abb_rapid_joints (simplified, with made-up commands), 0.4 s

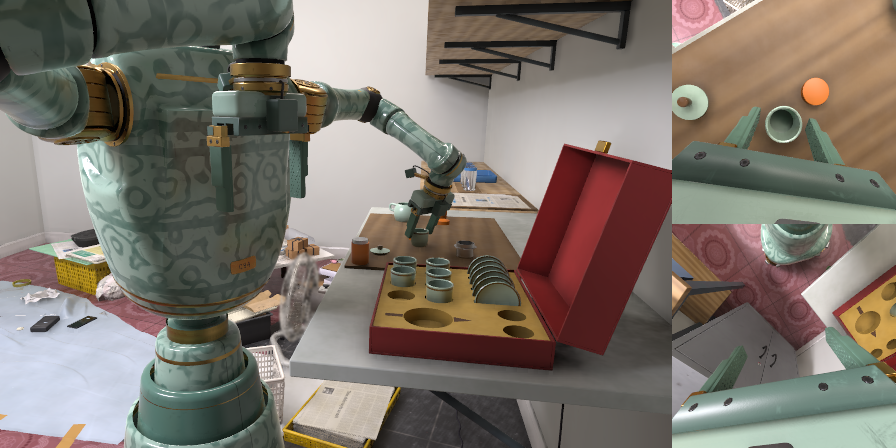R joints 111 43 -82 124 -116 122 -139, 384 -156 260, 0 0 -100, 0 100 0, 110. L joints 82 103 -101 113 112 -105 28, 210 559 49, -38 13 -91, 29 96 1, 64. Torso joints 288. Base. Camera 823 -562 362, -61 76 -23, 78 63 1
T_ROB_R: MoveAbsJ [110.5,43.1,-81.6,124.3,-116.3,122.1,-139.1], v10, fine, tool0;
T_ROB_R: g_MoveTo 110.0;
T_ROB_L: MoveAbsJ [81.7,103.5,-100.6,112.9,112.4,-104.5,27.7], v10, fine, tool0;
T_ROB_L: g_MoveTo 64.0;
Set_torso [287.8];
Set_base [0.0,0.0,0.0];

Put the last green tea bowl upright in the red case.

T_ROB_L: MoveAbsJ [81.5,103.3,-101.1,112.6,111.9,-103.2,26.9], v20, fine, tool0;
T_ROB_L: g_MoveTo 34.0;
Set_base [0.1,-0.1,0.0];
